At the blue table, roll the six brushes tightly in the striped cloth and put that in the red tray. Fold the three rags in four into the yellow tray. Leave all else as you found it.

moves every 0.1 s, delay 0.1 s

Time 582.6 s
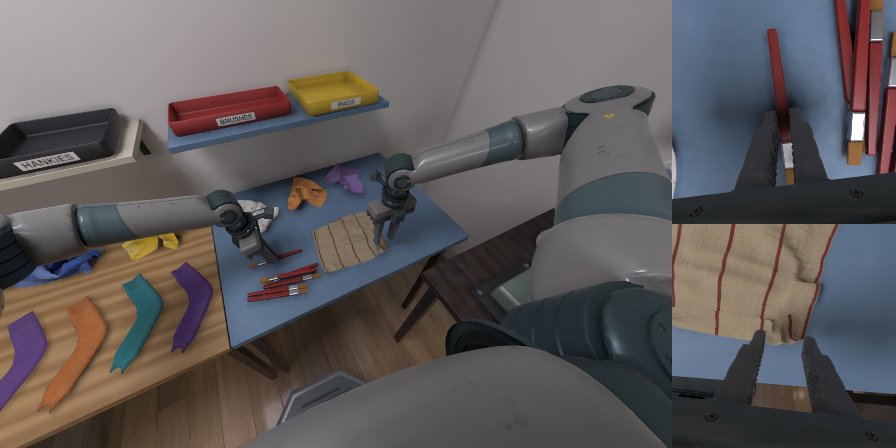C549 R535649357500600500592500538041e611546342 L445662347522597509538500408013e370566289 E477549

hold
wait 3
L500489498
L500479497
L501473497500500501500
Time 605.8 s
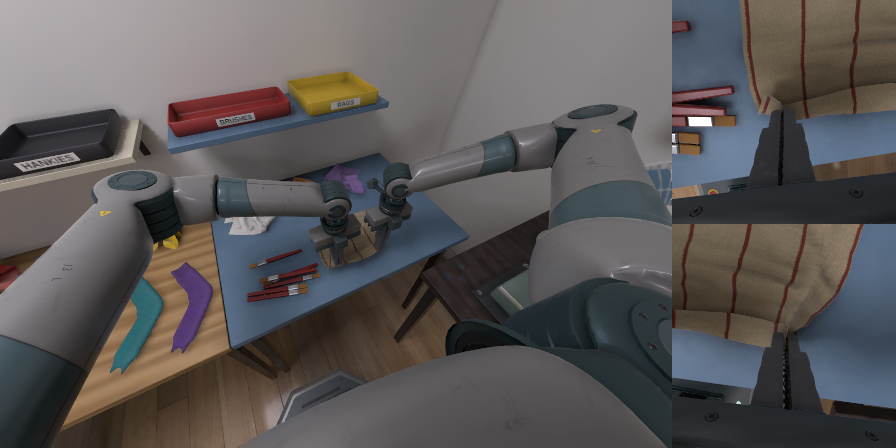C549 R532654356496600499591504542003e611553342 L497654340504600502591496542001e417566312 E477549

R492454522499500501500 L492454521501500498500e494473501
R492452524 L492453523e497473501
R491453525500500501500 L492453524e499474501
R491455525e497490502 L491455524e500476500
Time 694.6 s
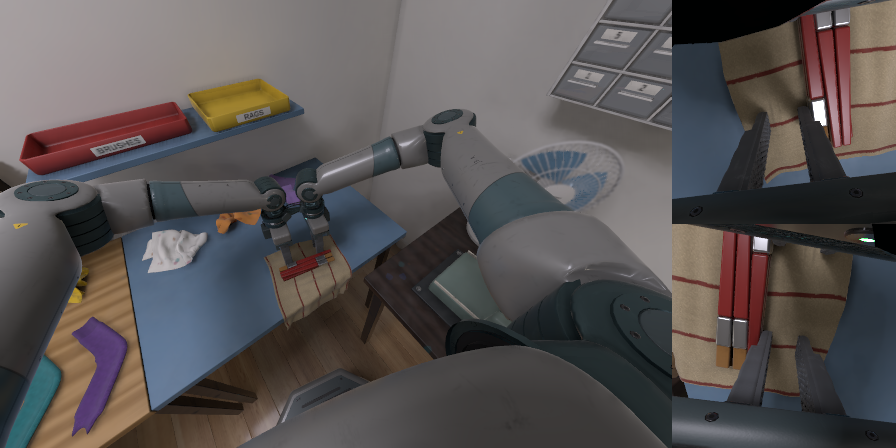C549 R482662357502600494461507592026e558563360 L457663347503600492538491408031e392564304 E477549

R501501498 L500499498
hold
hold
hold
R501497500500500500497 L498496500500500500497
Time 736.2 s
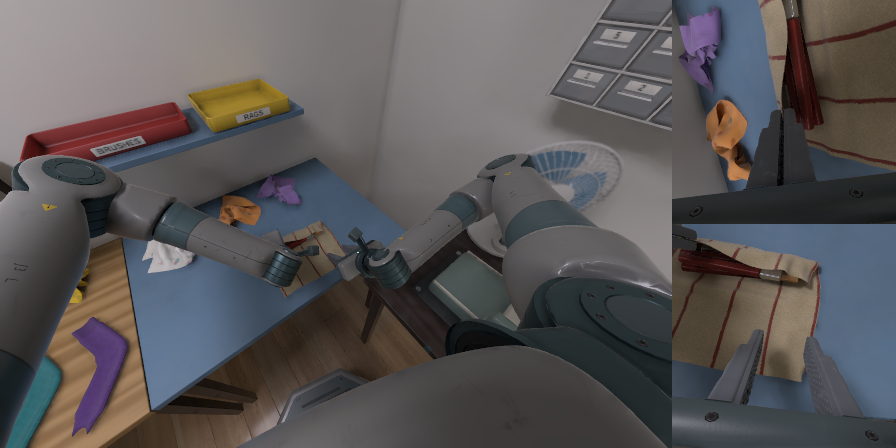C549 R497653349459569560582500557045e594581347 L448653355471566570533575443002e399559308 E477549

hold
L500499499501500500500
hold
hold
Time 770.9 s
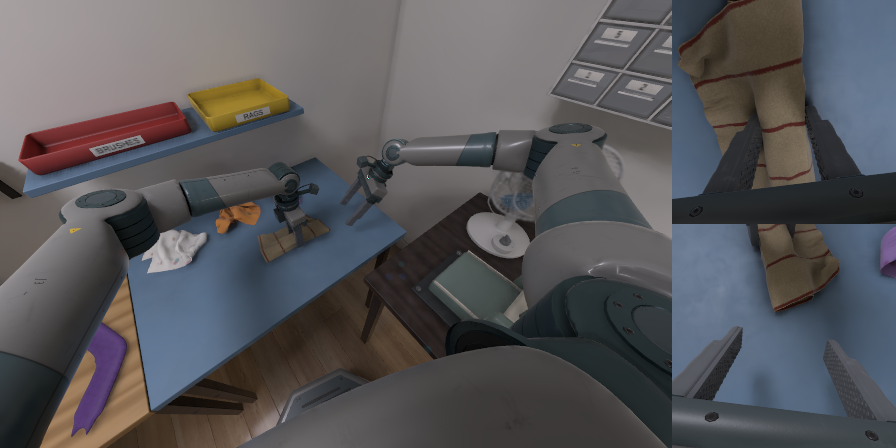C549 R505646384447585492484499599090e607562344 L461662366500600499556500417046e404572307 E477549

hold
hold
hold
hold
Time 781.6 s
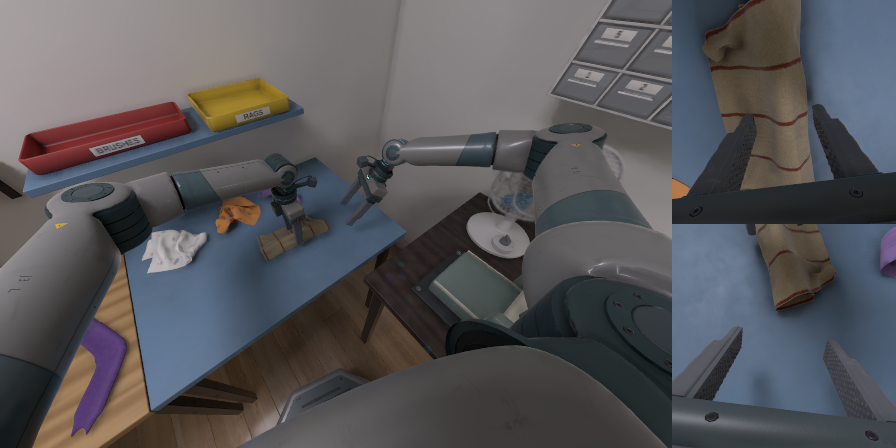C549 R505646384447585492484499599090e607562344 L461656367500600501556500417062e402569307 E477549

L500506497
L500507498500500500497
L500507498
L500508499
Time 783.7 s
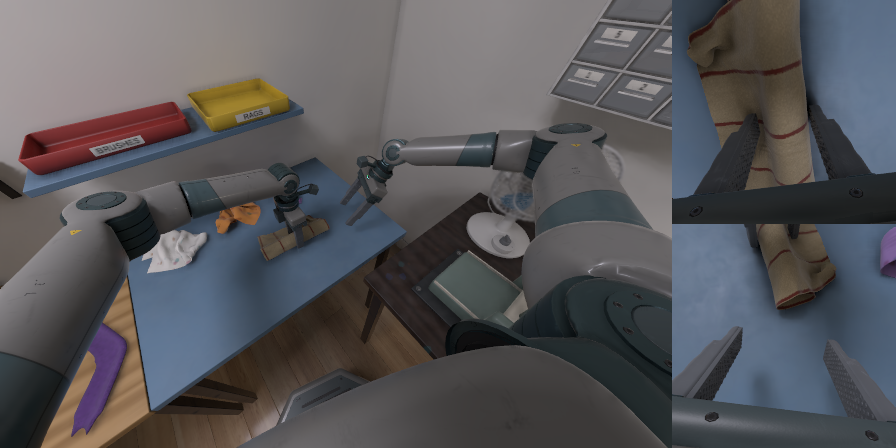C549 R505646384447585492484499599090e607562344 L461663367500600500556500417055e404573307 E477549

L500499499500500500494
hold
L500500499500500500496
hold
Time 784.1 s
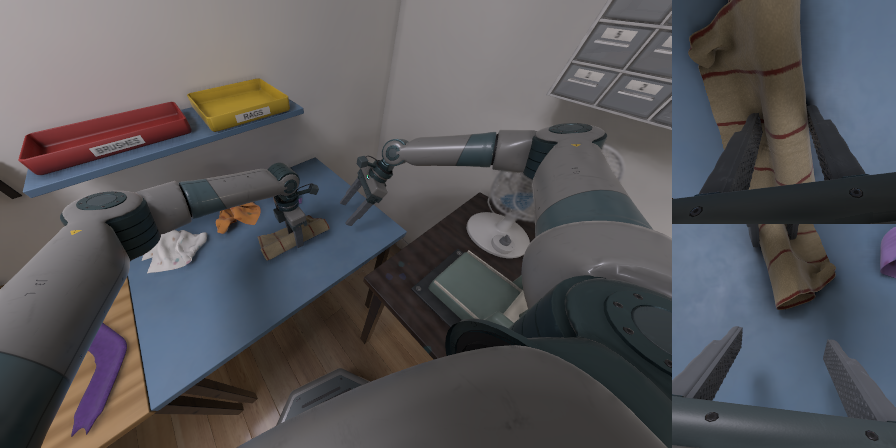C549 R505646384447585492484499599090e607562344 L461663367500600500556500417050e404573307 E477549

hold
hold
hold
L499499499500500499490
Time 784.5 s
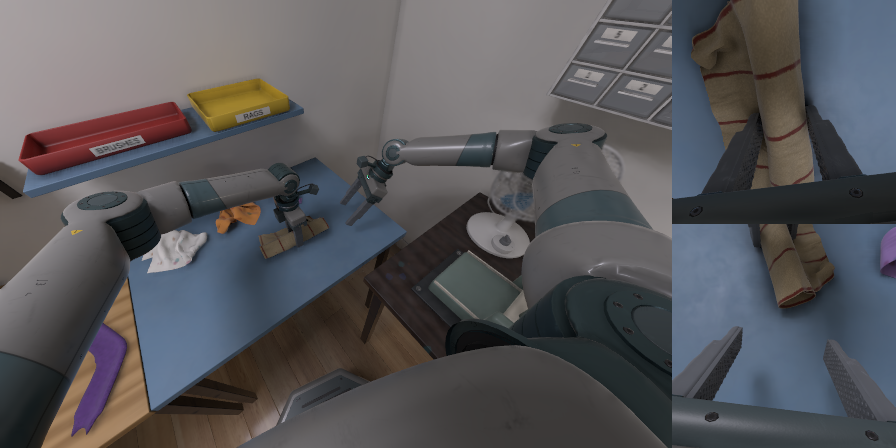C549 R505646384447585492484499599090e607562344 L461663367500600500556501417047e404573307 E477549

L499499499500500499490
L499501498500500500490
L500501498500500500490
L500500498500500500490
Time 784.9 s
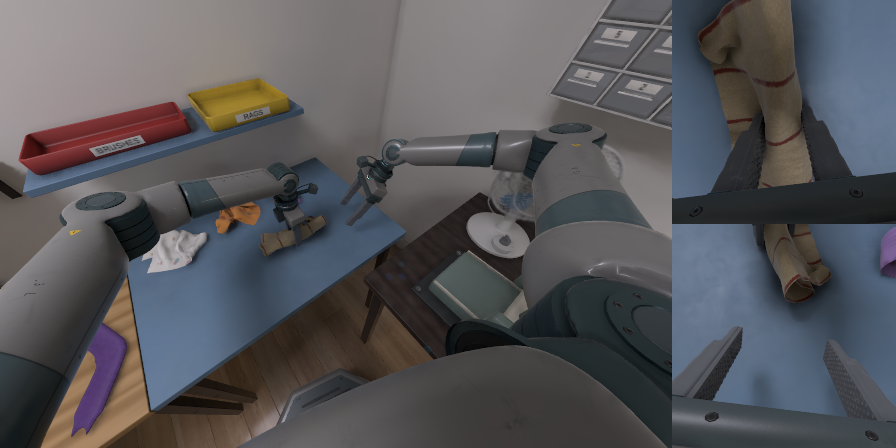C549 R505646384447585492484499599090e607562344 L461662367500600501556500417033e404573307 E477549

L500500498500500500490
L500500498500500500490
L500500498500500500490
L500500498499500499490
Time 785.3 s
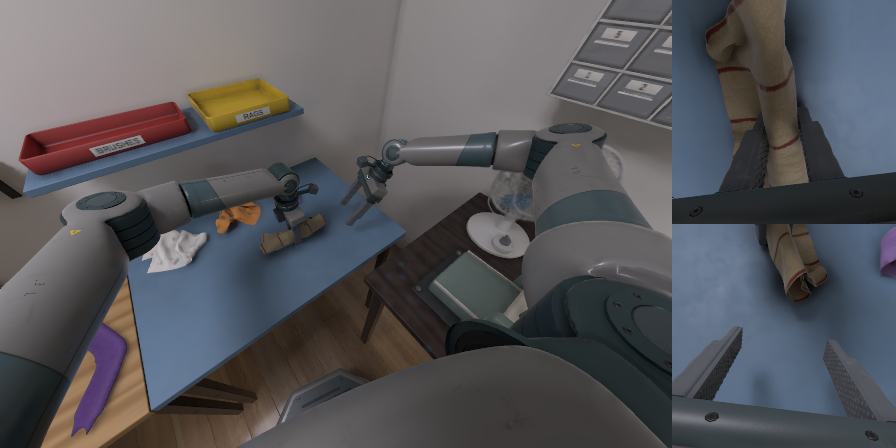C549 R505646384447585492484499599090e607562344 L461662367500600501556501417029e404573307 E477549

hold
hold
L500500499500500500500
hold
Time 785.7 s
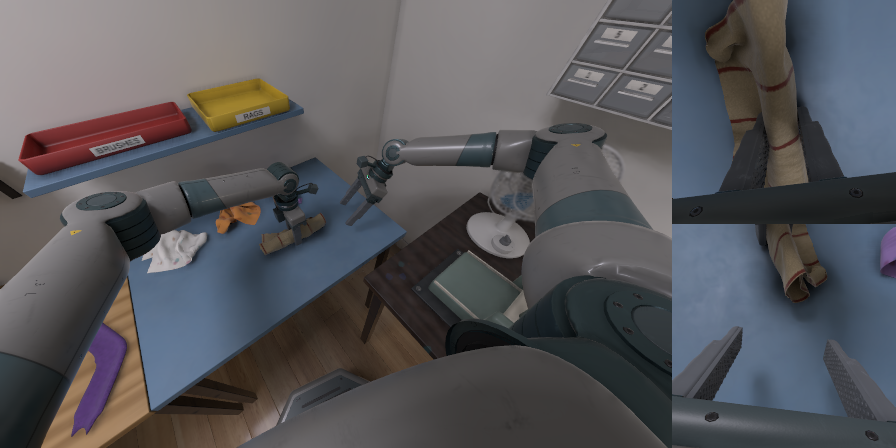C549 R505646384447585492484499599090e607562344 L461662367500600500556500417029e404573307 E477549

L500499498
L499498498
L499497498
L499495499
L500494499
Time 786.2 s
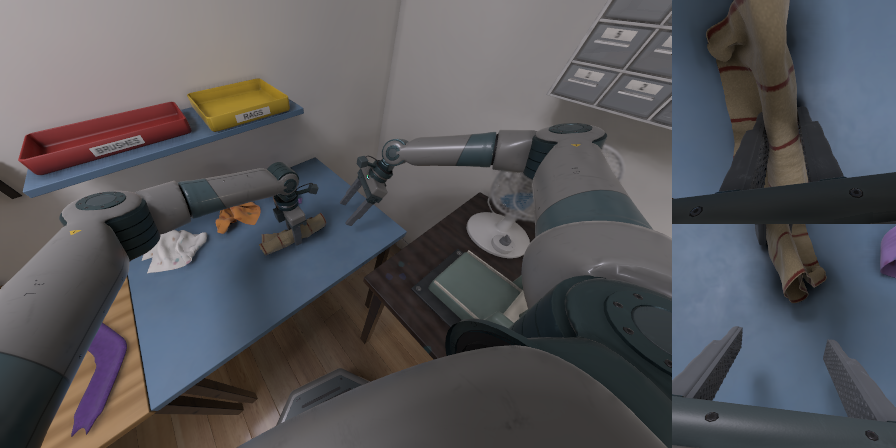C549 R505646384447585492484499599090e607562344 L461662367500600500556500417029e404573307 E477549

L500493499
L500493499
L499493499
L499495498500500500490
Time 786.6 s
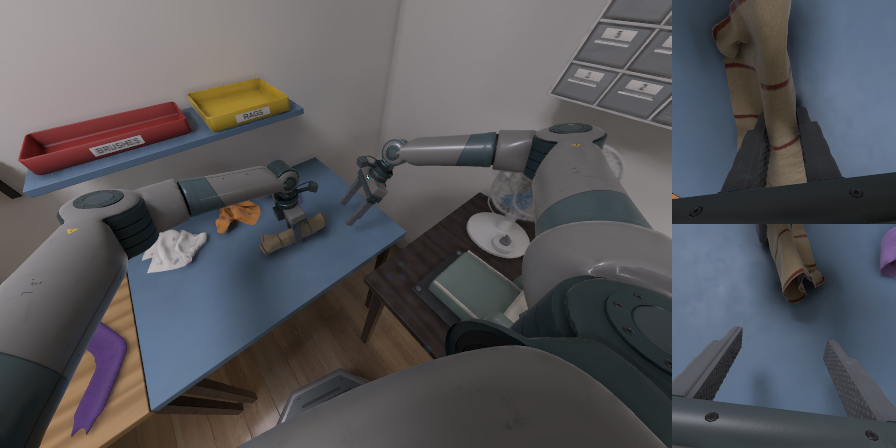C549 R505645384447585492484499599090e607562344 L461660367500600500556500417027e403572307 E477549

L499495499500500500490
L499495499500500500491
L500495499500500500491
L500497499500500500491
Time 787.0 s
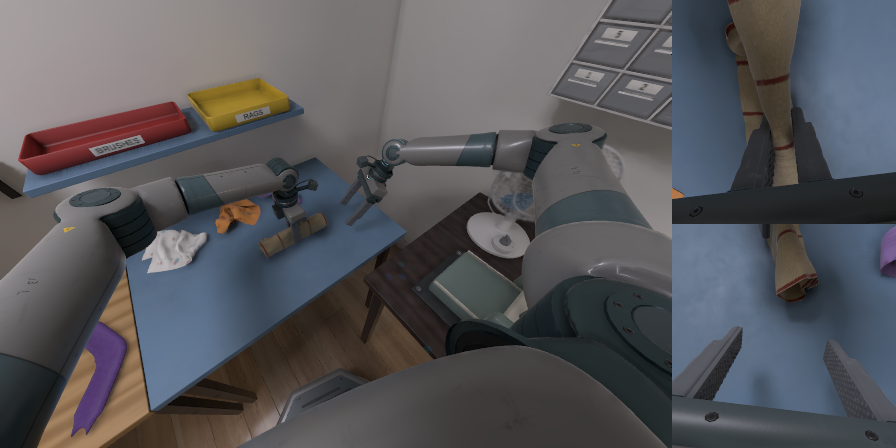C549 R505646384447585492484499599090e607562344 L461659367500600500556500417017e403571307 E477549

L500498499500500500491
hold
hold
hold
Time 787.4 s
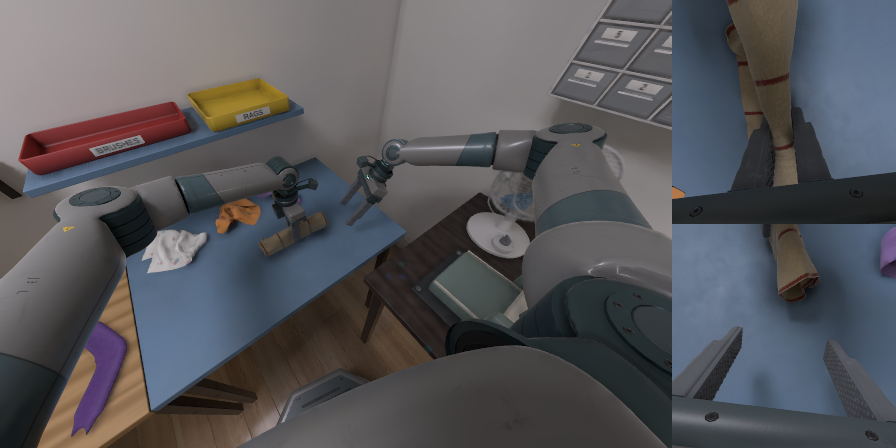C549 R505646384447585492484499599090e607562344 L461658367500600500556500417017e403571307 E477549

L500500498501500500508
hold
L499501499500500500510
L499501499
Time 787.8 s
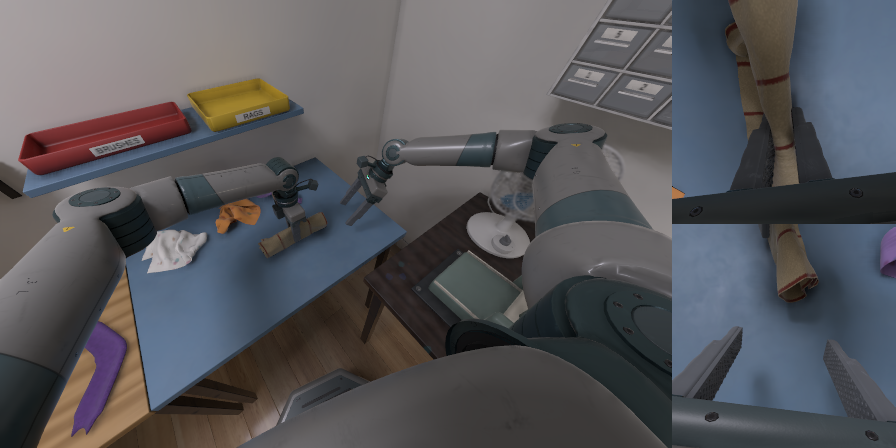C549 R505646384447585492484499599090e607562344 L461659367500600500556500417018e403571307 E477549

L499501499500500500496
hold
L500500498500500500503
L500501498
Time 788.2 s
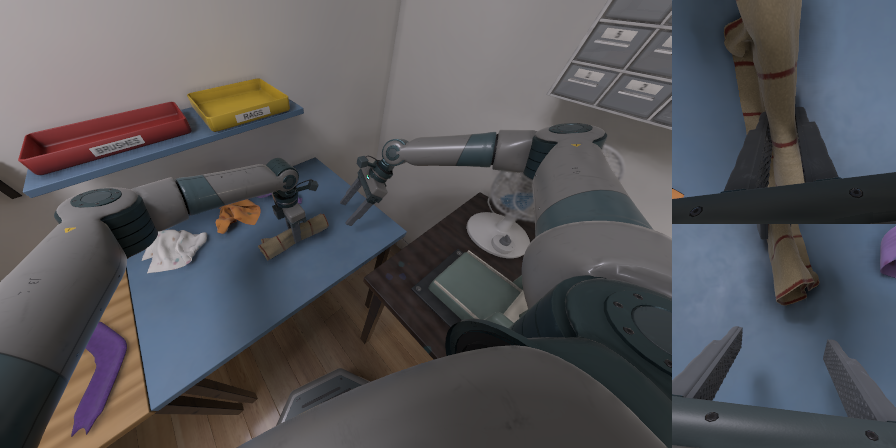C549 R505646384447585492484499599090e607562344 L461659367500600500556500417024e403571307 E477549

hold
L499501499
L499501499501500500504
L499502499
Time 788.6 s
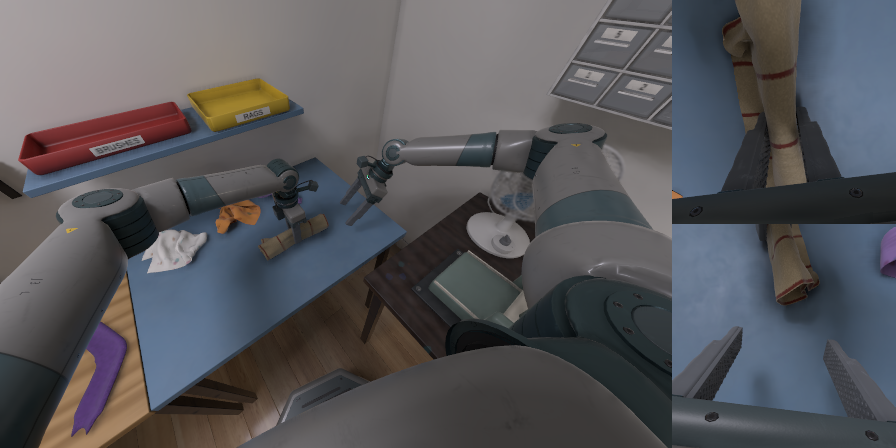C549 R505646384447585492484499599090e607562344 L461660367500600500556500417027e403572307 E477549

hold
L500501499
L500501499500500500505
L500501498
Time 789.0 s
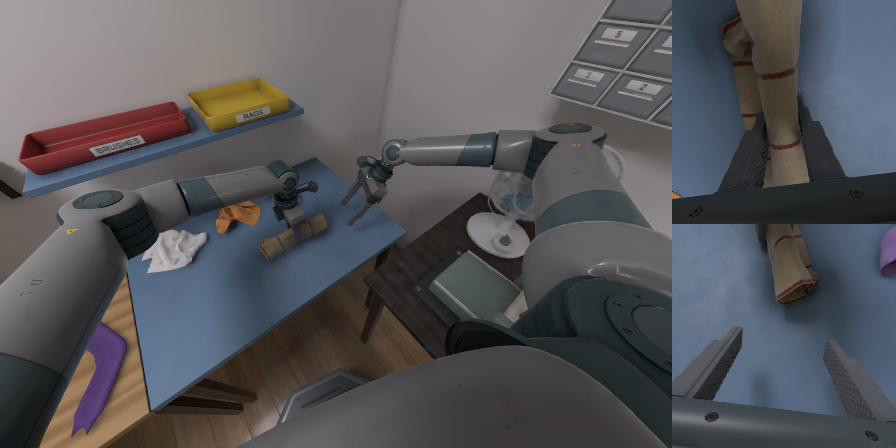C549 R505646384447585492484499599090e607562344 L461661367500600500556500417031e403572307 E477549

L500501498
L500501498
hold
L499500499
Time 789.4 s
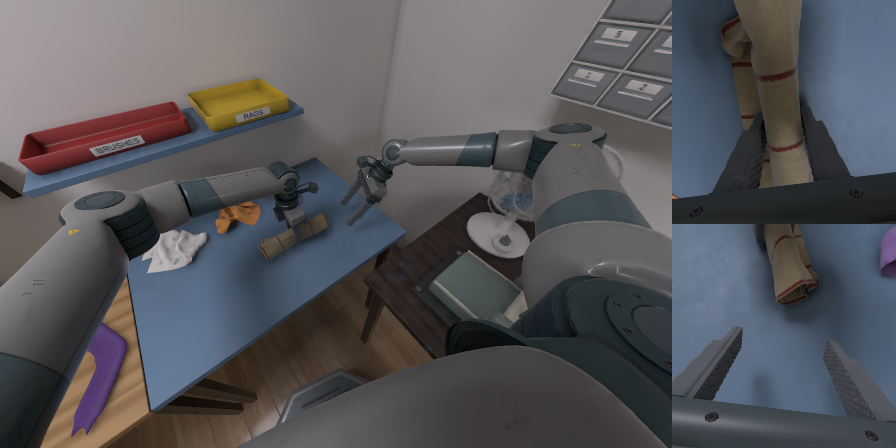C549 R505646384447585492484499599090e607562344 L461661367500600500556500417036e404573307 E477549

hold
hold
hold
L500497497500500500504
L501495496500500500509
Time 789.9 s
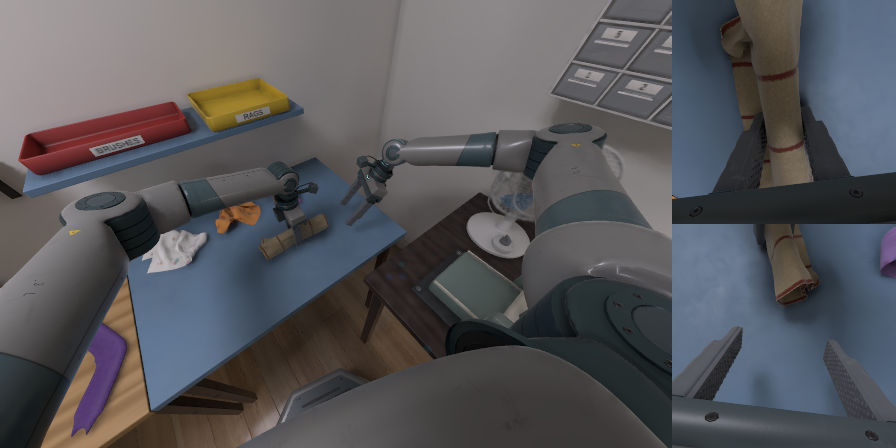C549 R505646384447585492484499599090e607562344 L461662367500600500556500417037e404573307 E477549

L502493496
L502492495500500500503e500493501
L502492495
L502492495
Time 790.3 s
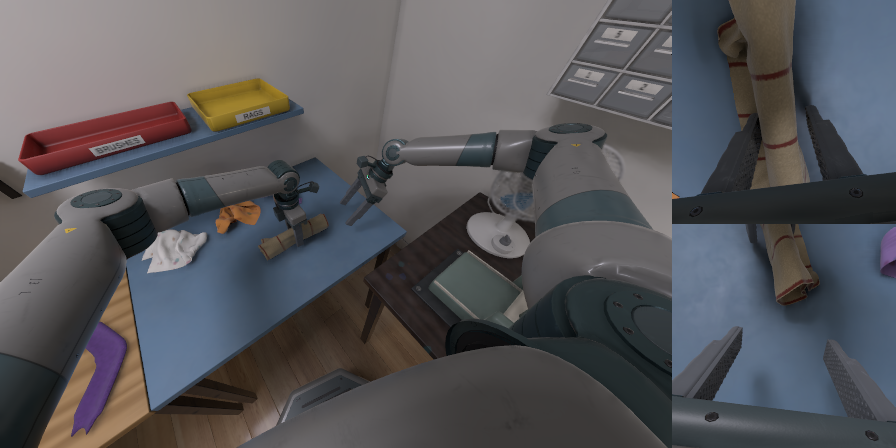C549 R505645384447585492484499599090e607562344 L462660366500600500556500417048e403572307 E477549

L503492495
L503492494500500500503
L503493494
L503493494
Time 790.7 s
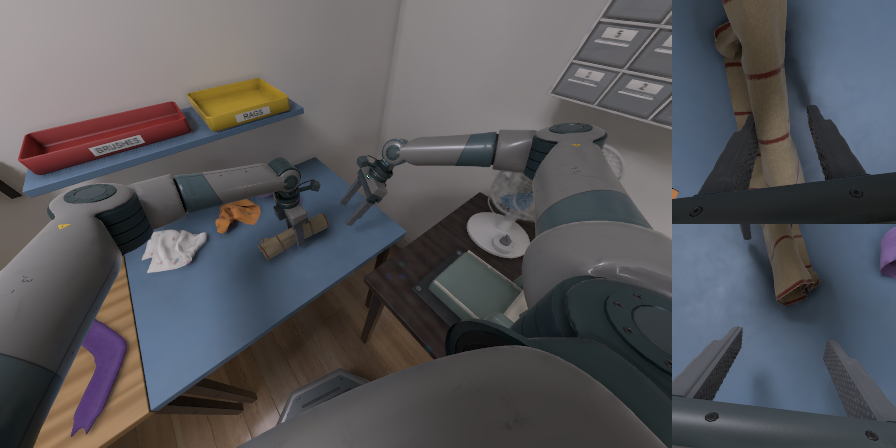C549 R505645384447585492484499599090e607562344 L463657364500600500556500417051e402569307 E477549

L503493494
L502493495
L502494495
L501495496
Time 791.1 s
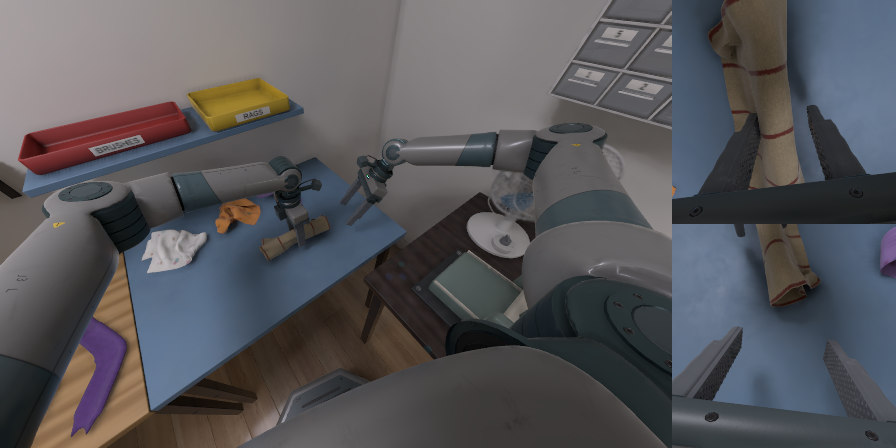C549 R505645384447585492484499599090e607562344 L464655363500600500556500417051e402568307 E477549

hold
hold
hold
hold
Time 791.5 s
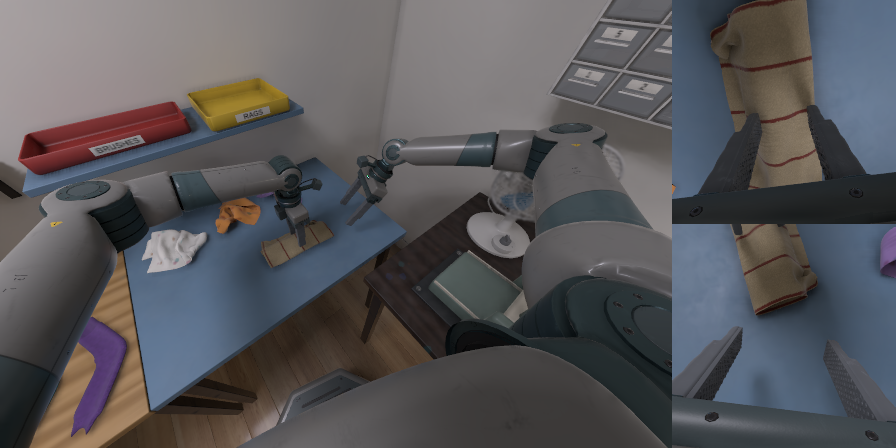C549 R505645384447585492484499599090e607562344 L464654362500600500556500417051e402568307 E477549

hold
L500498498500500499515
L500497498500500499529
L500496499
L500496499500500500508
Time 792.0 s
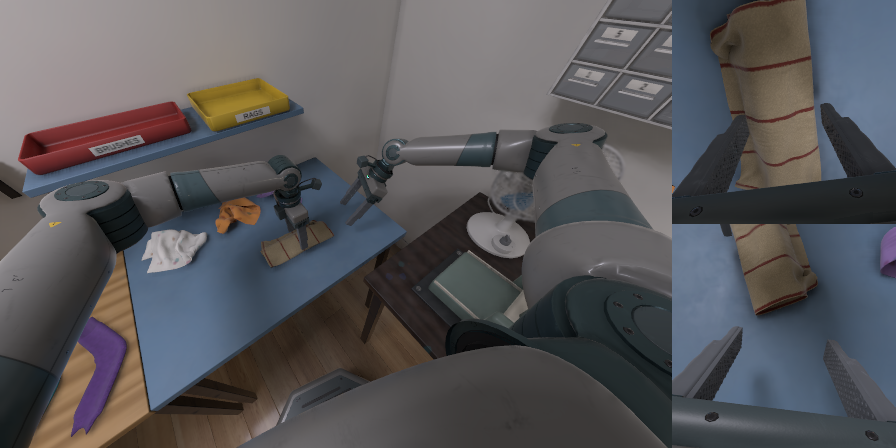C549 R505645384447585492484499599090e607562344 L464654362500600500556500417080e401568307 E477549

L499498499
L499502499500500500504
L499506499
L499509499
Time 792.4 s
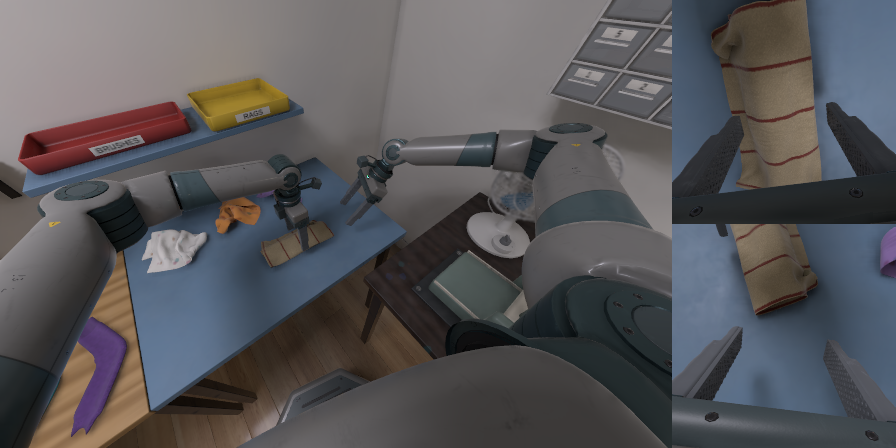C549 R505645384447585492484499599090e607562344 L464654362500600500556500417092e401567307 E477549

L500510499
L500511499
L500512499
L499512499501500500497
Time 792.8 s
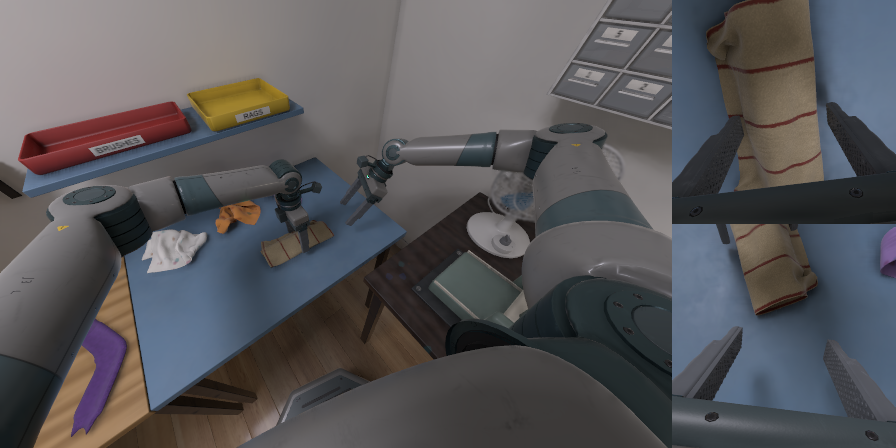C549 R505645384447585492484499599090e607562344 L464658362500600500556500417092e402570307 E477549

L499511499
L499508499
L500505499
hold
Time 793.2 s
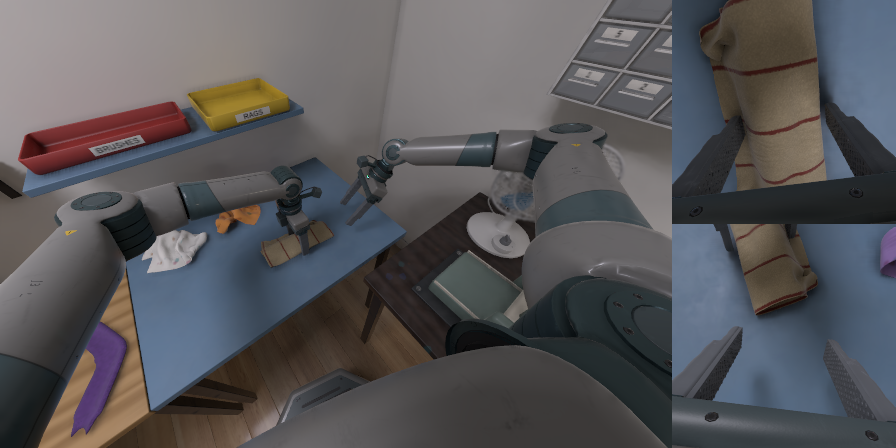C549 R505645384447585492484499599090e607562344 L464662362500600500556500417089e402573307 E477549

hold
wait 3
L499499499500500500497
L498499500500500500493
hold
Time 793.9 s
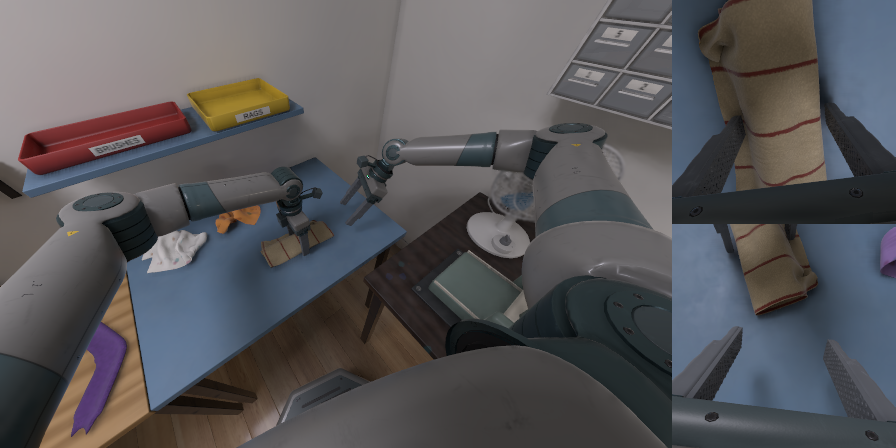C549 R505645384447585492484499599090e607562344 L464663362500600500556500417086e403573307 E477549

L498498501500500500494
L498498501
L498499502500500500493
L498499502
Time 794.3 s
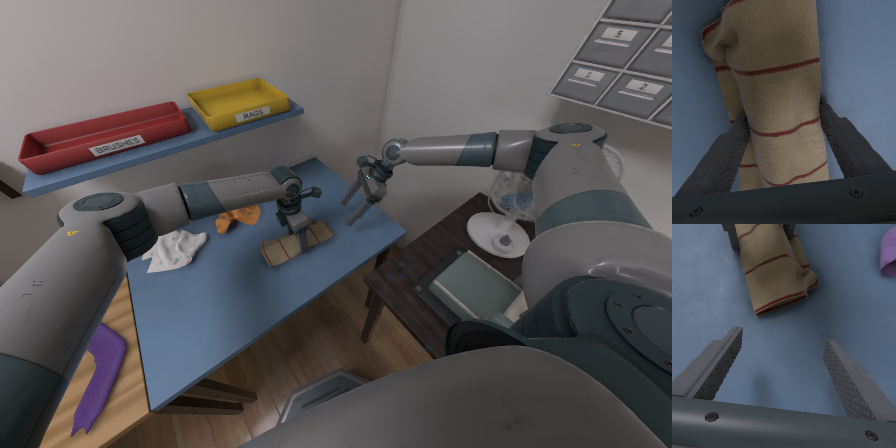C549 R505645384447585492484499599090e607562344 L463662363500600500556500417076e403573307 E477549

L497499502500500500494
L497499502
L497499502500500500493
L497499502
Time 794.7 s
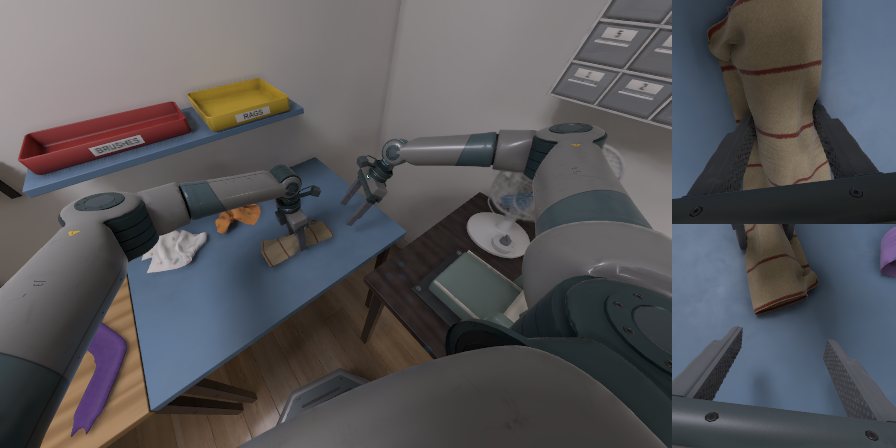C549 R505645384447585492484499599090e607562344 L463662364500600500556500417063e403573307 E477549

L497499502500500500494
L497499502
L498499502500500500494
L498499502
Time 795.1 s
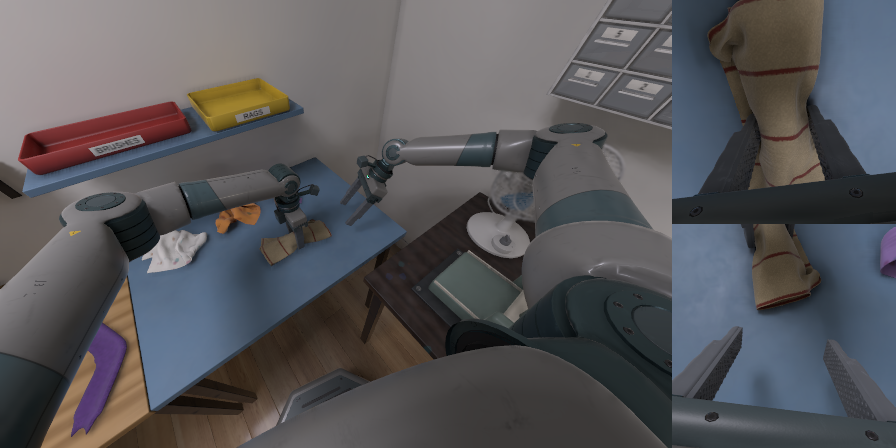C549 R505645384447585492484499599090e607562344 L462662366500600500556500417051e403573307 E477549

L498499501500500500493
L498499501
L498499501
L498499501
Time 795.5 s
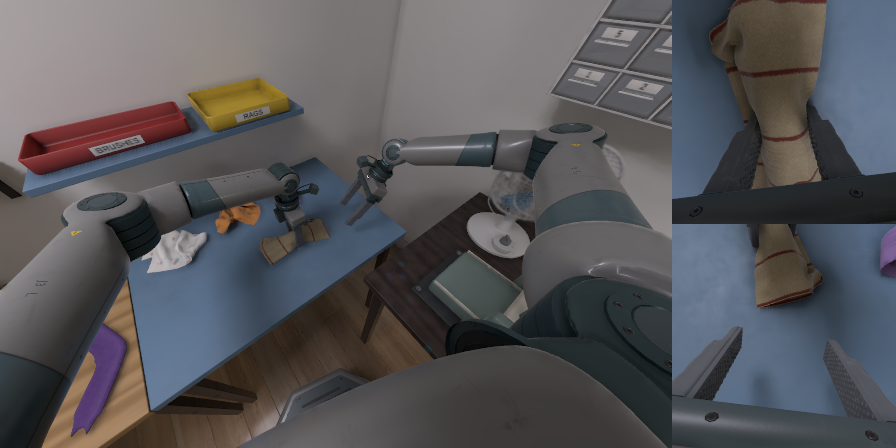C549 R505645384447585492484499599090e607562344 L461662367500600500556500417046e404573307 E477549

L498499500501500500492
hold
hold
hold
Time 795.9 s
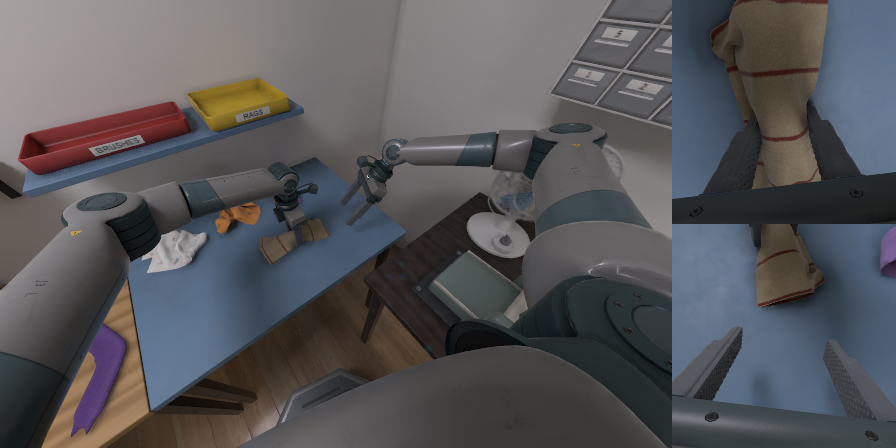C549 R505645384447585492484499599090e607562344 L461662367500600500556500417046e404573307 E477549

L500499499500500500509
hold
L500498499500500500510
L500498498500500500506
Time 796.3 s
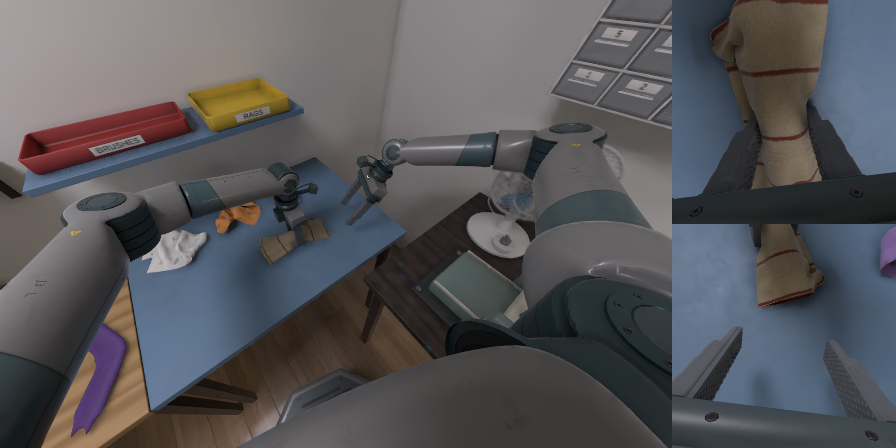C549 R505645384447585492484499599090e607562344 L461662367500600500556500417047e404573307 E477549

hold
L499498498500500500505
hold
hold
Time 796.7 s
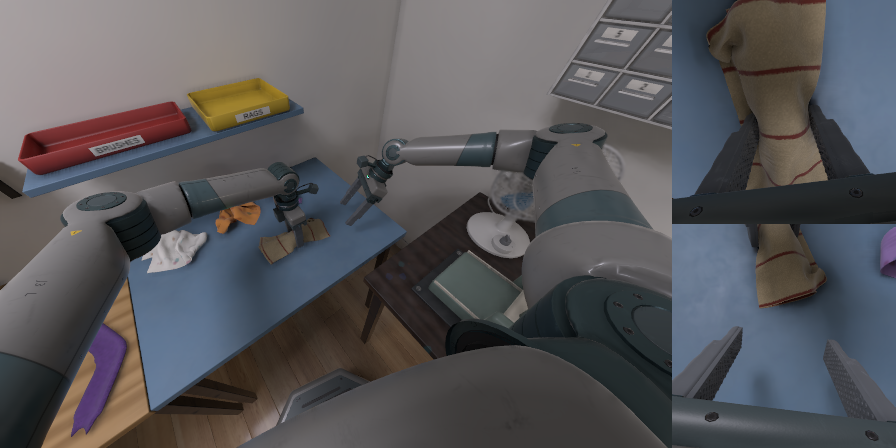C549 R505645384447585492484499599090e607562344 L461662367500600500556500417058e404573307 E477549

hold
hold
R498498500500501499500 L500493499e503496502
R496497501500502499496 L500487499500500500503e500491501
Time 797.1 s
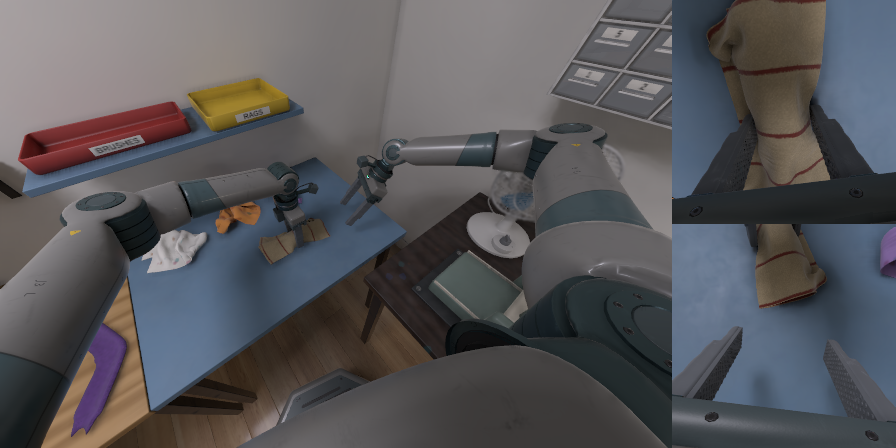C549 R505645384447585492484499599090e607562344 L461662367500600500556500417058e404573307 E477549

R494497501501503499500 L500481499e500488502
R494497502501504498493 L499479498
R493496502501505498500 L500477499
R492496503500506498497 L500477499
